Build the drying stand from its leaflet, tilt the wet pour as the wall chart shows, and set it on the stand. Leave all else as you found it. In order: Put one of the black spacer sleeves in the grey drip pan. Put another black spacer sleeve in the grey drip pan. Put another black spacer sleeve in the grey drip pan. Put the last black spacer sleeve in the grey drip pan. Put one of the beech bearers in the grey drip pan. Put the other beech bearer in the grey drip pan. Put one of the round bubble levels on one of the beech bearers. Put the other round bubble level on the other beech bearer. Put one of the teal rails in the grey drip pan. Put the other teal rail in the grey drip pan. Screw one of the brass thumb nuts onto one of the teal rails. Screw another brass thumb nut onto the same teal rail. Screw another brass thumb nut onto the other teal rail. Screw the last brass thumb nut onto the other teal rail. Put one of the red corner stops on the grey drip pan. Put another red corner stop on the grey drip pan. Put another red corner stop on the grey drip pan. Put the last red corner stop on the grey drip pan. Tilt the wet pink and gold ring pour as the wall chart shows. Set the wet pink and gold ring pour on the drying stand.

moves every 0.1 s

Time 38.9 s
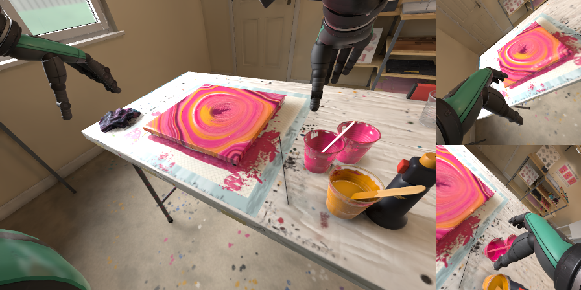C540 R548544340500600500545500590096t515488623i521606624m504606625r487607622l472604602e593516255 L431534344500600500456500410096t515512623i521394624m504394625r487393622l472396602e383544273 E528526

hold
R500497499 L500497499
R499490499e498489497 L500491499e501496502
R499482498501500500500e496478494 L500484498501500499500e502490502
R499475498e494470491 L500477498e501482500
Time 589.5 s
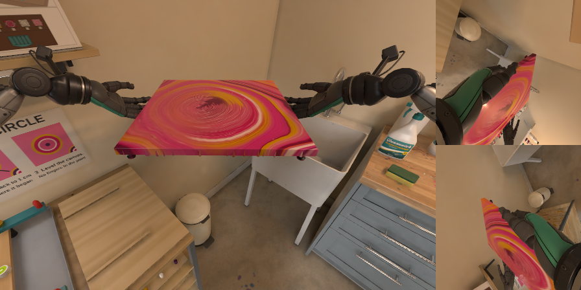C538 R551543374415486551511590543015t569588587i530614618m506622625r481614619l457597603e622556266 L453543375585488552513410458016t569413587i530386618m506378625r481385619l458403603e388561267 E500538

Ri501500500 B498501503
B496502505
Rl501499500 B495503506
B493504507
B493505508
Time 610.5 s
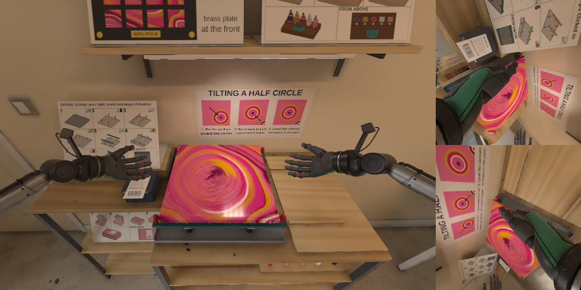C538 R563595367413506549529586542016t569588587i530615618m506622625r481614619l458597603e625561252 L443596366584505554532415458016t569413587i530386618m506378625r481385619l457402603e384566249 E500538

hold
hold
hold
hold
hold
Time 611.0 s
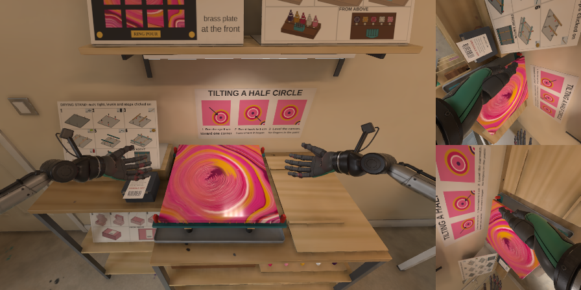C538 R563595367413506549529586542016t569588587i530615618m506622625r481614619l458597603e625561253 L443596366584505554532415458016t569413587i530386618m506378625r481385619l457402603e384566249 E500538

hold
hold
hold
hold
hold
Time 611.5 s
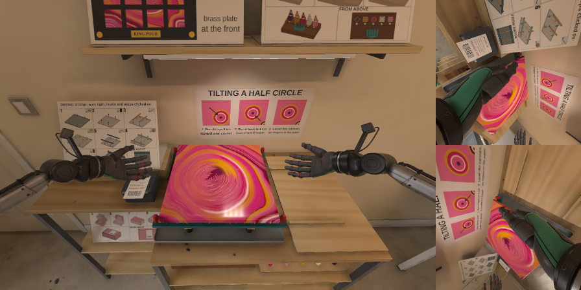C538 R563595367413506549529586542016t569588587i530615618m506622625r481614619l458597603e625561253 L443596366584505554532415458016t569413587i530386618m506378625r481385619l457402603e384566249 E500538

hold
hold
hold
hold
hold
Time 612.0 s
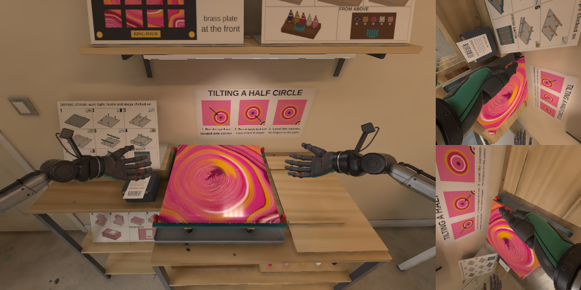C538 R563595367413506549529586542016t569588587i530615618m506622625r481614619l458597603e625561253 L443596366584505554532415458016t569413587i530386618m506378625r481385619l457402603e384566249 E500538

done
